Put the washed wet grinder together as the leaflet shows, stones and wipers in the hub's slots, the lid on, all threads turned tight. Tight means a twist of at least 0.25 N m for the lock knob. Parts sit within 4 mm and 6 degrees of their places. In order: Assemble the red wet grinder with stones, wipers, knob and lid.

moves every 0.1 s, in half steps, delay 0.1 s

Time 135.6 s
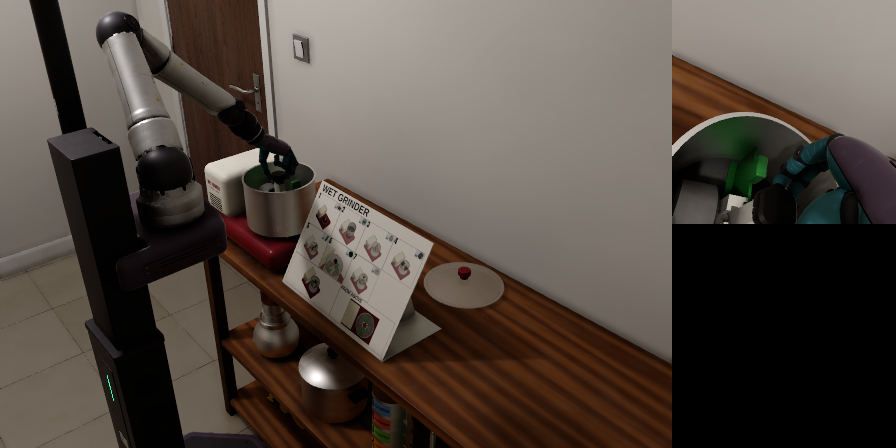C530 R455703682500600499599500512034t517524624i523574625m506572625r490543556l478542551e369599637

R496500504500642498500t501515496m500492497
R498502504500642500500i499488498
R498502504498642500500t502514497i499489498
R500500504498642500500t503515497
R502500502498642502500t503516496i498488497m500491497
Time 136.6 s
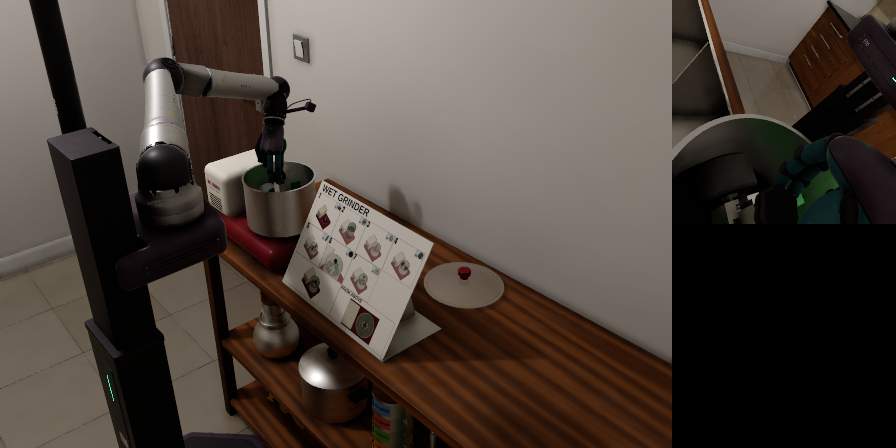C530 R455703684500600500469500405035t515524624i524574625m506573625r490543556l478542551e396625660

R500500498500516502500
Rt504517496i498487498
hold
Rt503514497i498489498m500491498
Rt501506499i500495499m500496499
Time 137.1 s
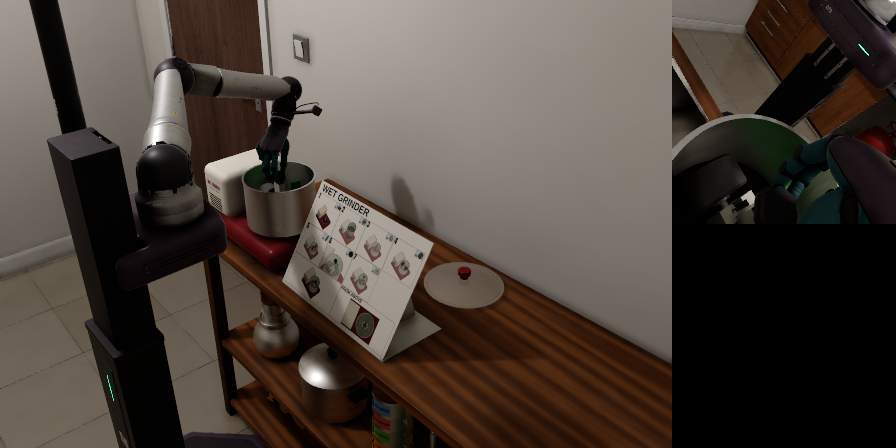C530 R455703684499600500458500409035t515524624i523574626m506573625r490543556l478542551e398625660

R500500498500498500500t499500500i501500500m500501500
R500500498500490500500t500497500i500502500m500503500
R500500498500480500500t500496500i500504500m500504500
R498500498500448500500t500491500i500506500m500506500r500498502l500499501
R496500498500410500500t500493500r500498506l501498505
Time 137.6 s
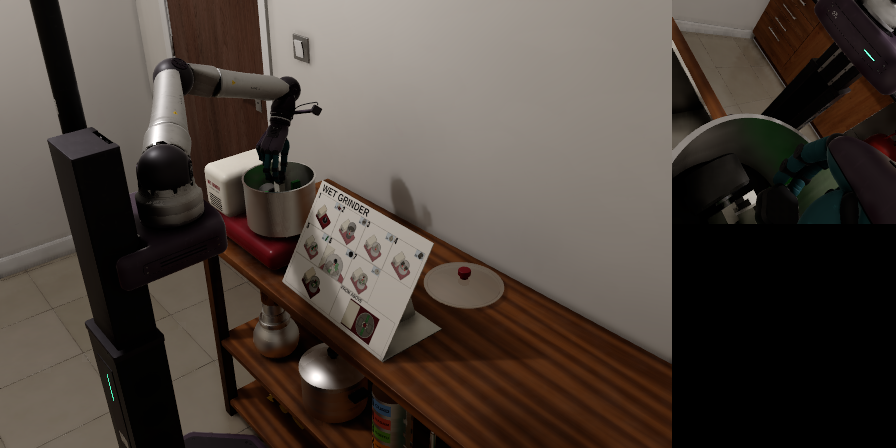C530 R455703684499600500464500407043t515520624i524578626m506577626r490543556l478542551e397625660

R492498496500378500500t500496500i500500499m501501500r500500505l500499504e398486474
R492498496500364500500i500498500r500499503l500499503e384476462
R494496494498358500500r500500502l500500502e380466448
R496496494498356498500
R496496494498356498500r500500502l500500502
